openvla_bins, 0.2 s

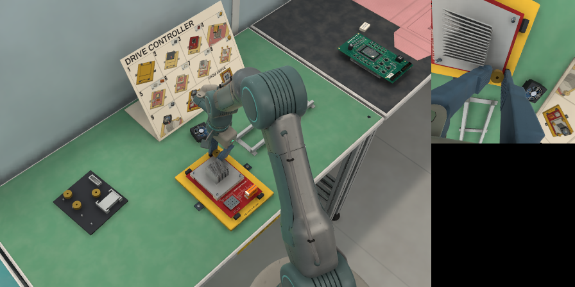R -4 21 1511, -8 53 84, -69 -64 34, 23. Base. Camera 1273, 1 -60 -80

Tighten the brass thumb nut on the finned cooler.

126 128 128 127 113 106 104 128 128 128
